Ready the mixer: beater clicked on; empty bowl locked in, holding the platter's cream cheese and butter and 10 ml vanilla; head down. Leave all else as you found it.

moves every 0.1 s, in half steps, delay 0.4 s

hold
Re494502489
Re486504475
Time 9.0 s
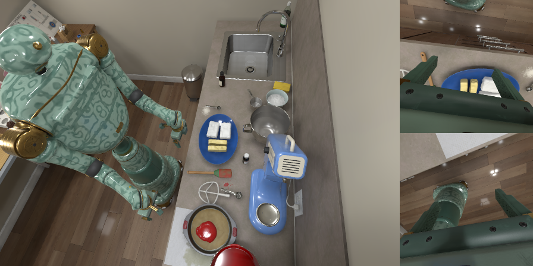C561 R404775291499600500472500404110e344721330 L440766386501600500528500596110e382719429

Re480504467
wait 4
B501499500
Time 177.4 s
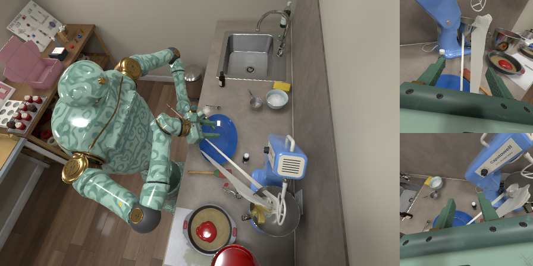C561 R492682349580557519523500403046e437657268 L479751381561521424422500437082e434702483

R543508424517534509500 L527504515528490527500
R543508422517536509504 L528504517528490527480
R541508426516536511500 L530502520529488528500
R541508426514536509500 L529504521529488528479
R541508426516534508500 L526504521529488528500
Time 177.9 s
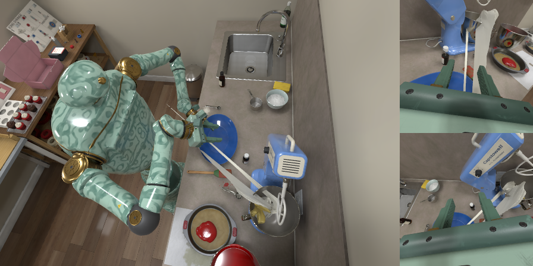C561 R497683341580559511510506401049e435658264 L482751383562535430425500434041e437696484

R541508426516534508504 L523502520526488528500
R541508426516536511500 L513500513516492518500
R541508426516536511500 L504502505508496507500
R538506428516536508500
R538506428516534508504
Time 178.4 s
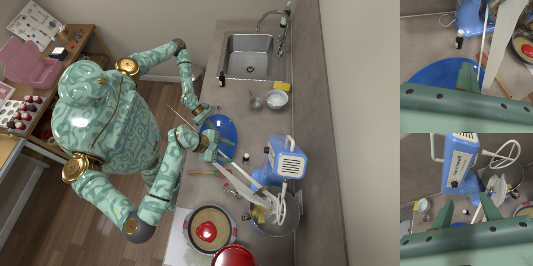C561 R508685321576565496477521405057e433659260 L490752388556565448432500426000e448683479

R538508428514534509500
R536508432514532509500
R523504457509522506500
L498498501
hold
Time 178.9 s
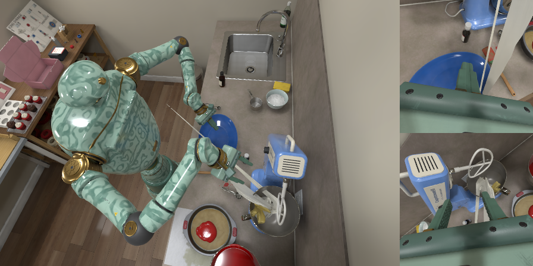C561 R519688301565574483446530422061e433660261 L491753389554571454434500425000e449682478

hold
hold
hold
R500502500 L500504500
R500512500e502516499 L500512500e500512500
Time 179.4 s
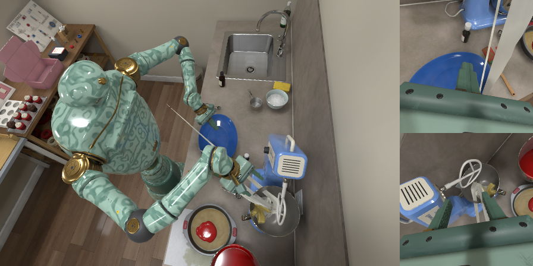C561 R523689294560577479435532431061e434660262 L491752389554571454434500425000e449682478

R498524501e502534499 L498524501e498530501
R500538500e503550498 L498536501e496546505
R500548500e503560498 L500546500e496556505
R500556500e503564498 L500556500e497562502
R499554498e503560498 L500554500e498560501
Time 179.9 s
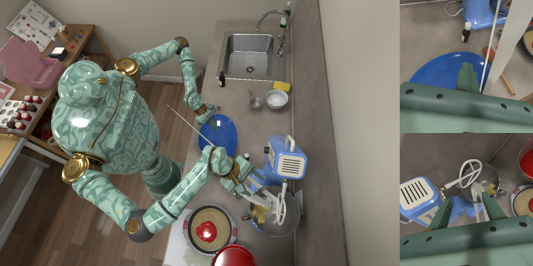C561 R523690294560577479435532431061e434663262 L491754389554571454434500425000e449685478

R500550500e503556498 L499550498e498556501
R500542500e503550498 L499542498498500501500e500548503
R498542501e503550498 L498542501e498548504
R498540501e505548496 L498540501e498548504
R500542500e505550496 L500542500e500550503
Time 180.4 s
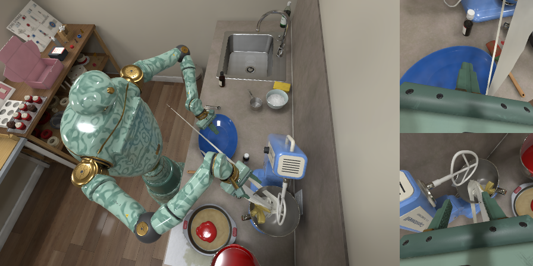C561 R523704294560577479435532431061e435679261 L491768389553571454434500425000e449700479

R499544498e505552496 L500546500e501552502
R499546498e505552496 L497546500e500554503
R500542500e505550496 L499540498e500552503
R498540501e505548496 L500540500e500552503
R498540501e506548495 L498540501e498552504
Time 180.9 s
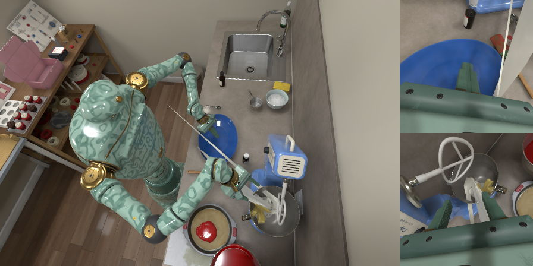C561 R523716294560577479435532431061e436692261 L491780389553571453434499425000e448713480

R498532501e508546497 L498532501e499548506
R498520501e506534498 L500520500e498538504
Re502516499 Le497520502
R497498500
hold
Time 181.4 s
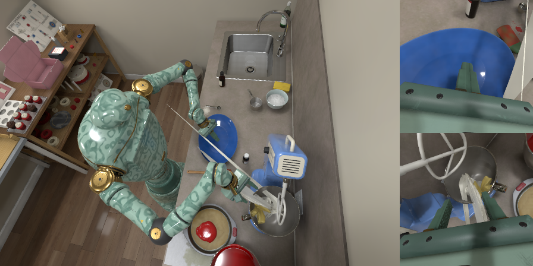C561 R523727294560577479435532431061e438705260 L491791389553571453434499425000e448727481

hold
hold
R513522490500500500505 L499518498
R525542481500500500510 L499534498502500499500
R533552475 L499536498
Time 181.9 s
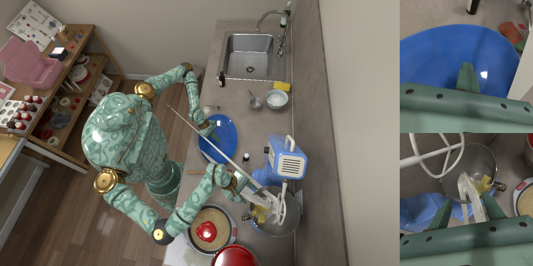C561 R523728294560577479435532431061e438707259 L491792389553571453434500425000e448729481

R533550475500500497503 L500528500
R529546478 L498524501
R525540483 L497518500
R523538487
R523538490
